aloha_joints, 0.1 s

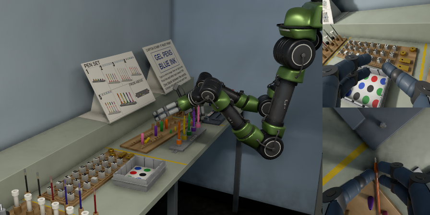R joints -21 20 98 -30 -94 -133, 582 -81 874, -4 3 -100, -82 57 5, 4, tips 0 -11 146, 12 10 147, -12 10 147. L joints 37 6 134 40 -93 62, 540 463 1070, 77 49 -42, 37 -87 -34, 15, tips 0 17 146, 12 -16 146, -12 -16 147. Torso joints 575. Base. Camera -95 1711 1545, 42 -85 -30, -90 -44 0
[0.640, 0.104, 2.346, 0.696, -1.628, 1.075, 0.12, 0.000, 0.017, 0.146, 0.012, -0.016, 0.146, -0.012, -0.016, 0.147, -0.367, 0.343, 1.709, -0.525, -1.635, -2.319, 0.03, 0.000, -0.011, 0.146, 0.012, 0.010, 0.147, -0.012, 0.010, 0.147, 0.575, 0.000, 0.000, 0.000]

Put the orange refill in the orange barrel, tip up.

[0.640, 0.104, 2.346, 0.695, -1.628, 1.075, 0.13, 0.000, 0.017, 0.146, 0.012, -0.016, 0.147, -0.012, -0.016, 0.147, -0.367, 0.343, 1.709, -0.526, -1.636, -2.318, 0.00, 0.000, -0.007, 0.146, 0.012, 0.007, 0.146, -0.012, 0.005, 0.147, 0.575, 0.000, 0.000, 0.000]
